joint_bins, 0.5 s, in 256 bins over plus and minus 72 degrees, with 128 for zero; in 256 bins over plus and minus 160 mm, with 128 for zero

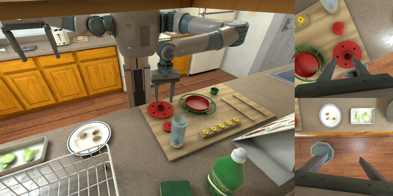R joints 19 105 5 125 -64 101 -145, 354 -490 315, 0 0 -100, 0 -100 0, 128. L joints 90 24 -96 113 87 -85 80, 515 49 80, 0 1 -100, -15 -99 -1, 64. Torso joints 780. Base. Camera 1059 -147 519, -79 16 -59, 22 98 -3

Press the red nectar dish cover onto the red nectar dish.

128 128 128 128 128 128 128 255 126 127 127 127 126 129 129 128 128 128 128 128
